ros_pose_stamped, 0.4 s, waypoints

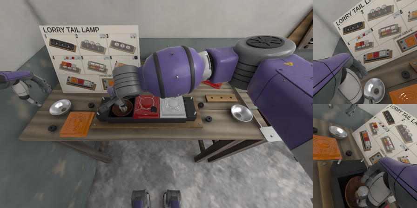R 428 151 45, 0 0 -100, 75 66 0, 34, tips 14 22 125, 24 71 125, 6 71 125, -10 40 66. L 417 419 118, 0 0 -100, -98 -22 0, 52, tips 15 -13 124, 24 -81 126, 6 -80 125, -10 -40 66. Base. Head 0 54. Camera 155 0 435, 58 0 -81, 0 -100 0
right_pose: {position: {x: 0.4277, y: 0.1507, z: 0.0446}, orientation: {x: -0.410, y: -0.912, z: -0.001, w: 0.002}}
right_gripper: {position: 0.0340}
right_thumb: {thumb_x: 0.0144, thumb_y: 0.0222, thumb_z: 0.1245}
right_index: {index_x: 0.0236, index_y: 0.0713, index_z: 0.1255}
right_middle: {middle_x: 0.0061, middle_y: 0.0713, middle_z: 0.1252}
right_ring: {ring_x: -0.0098, ring_y: 0.0404, ring_z: 0.0659}
left_pose: {position: {x: 0.4170, y: 0.4191, z: 0.1181}, orientation: {x: 0.781, y: -0.625, z: 0.000, w: 0.003}}
left_gripper: {position: 0.0524}
left_thumb: {thumb_x: 0.0145, thumb_y: -0.0129, thumb_z: 0.1242}
left_index: {index_x: 0.0236, index_y: -0.0807, index_z: 0.1256}
left_middle: {middle_x: 0.0063, middle_y: -0.0800, middle_z: 0.1251}
left_ring: {ring_x: -0.0099, ring_y: -0.0404, ring_z: 0.0661}
base: {forward: 0.0000, left: 0.0000, turn_left: 0.000}
head: {pan: -0.001, tilt: 0.948}

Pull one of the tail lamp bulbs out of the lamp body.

right_pose: {position: {x: 0.4274, y: 0.1506, z: 0.0451}, orientation: {x: -0.410, y: -0.912, z: 0.000, w: 0.002}}
right_gripper: {position: 0.0134}
right_thumb: {thumb_x: 0.0154, thumb_y: 0.0318, thumb_z: 0.1245}
right_index: {index_x: 0.0236, index_y: 0.0617, index_z: 0.1255}
right_middle: {middle_x: 0.0061, middle_y: 0.0628, middle_z: 0.1252}
right_ring: {ring_x: -0.0098, ring_y: 0.0404, ring_z: 0.0658}
left_pose: {position: {x: 0.4163, y: 0.4184, z: 0.1179}, orientation: {x: 0.780, y: -0.625, z: 0.000, w: 0.001}}
left_gripper: {position: 0.0526}
left_thumb: {thumb_x: 0.0146, thumb_y: -0.0122, thumb_z: 0.1241}
left_index: {index_x: 0.0236, index_y: -0.0808, index_z: 0.1256}
left_middle: {middle_x: 0.0063, middle_y: -0.0796, middle_z: 0.1250}
left_ring: {ring_x: -0.0098, ring_y: -0.0404, ring_z: 0.0662}
base: {forward: -0.0001, left: 0.0003, turn_left: 0.000}
head: {pan: -0.001, tilt: 0.946}
